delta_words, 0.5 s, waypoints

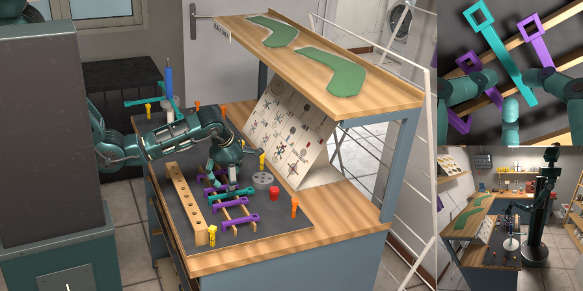R 27 759 1068, 1 100 0, -65 0 -76, 29, tips 0 -23 152, 20 11 153, -20 11 152. Base. Camera 834, 0 51 86, 100 -1 0

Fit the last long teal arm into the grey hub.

R right 2 down 26 tipaway 0 open 1t500500500i500500500m500500500 B500500500
